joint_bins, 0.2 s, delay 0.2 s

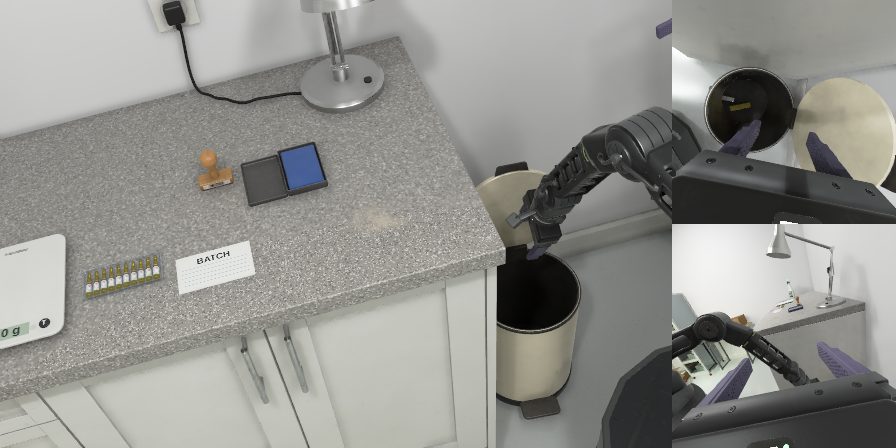R joints -29 -48 -71 132 21 62 77, 346 -292 983, 60 78 -18, 79 -62 -7, 110. L joints -36 85 -14 76 -14 7 86, 559 -144 517, 32 -22 -92, 58 -72 37, 78. Torso joints 435. Camera 142 944 1876, 45 -51 -73, -84 -53 -15

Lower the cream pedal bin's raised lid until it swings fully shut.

128 128 128 128 128 128 128 255 127 115 135 121 124 149 129 182 128
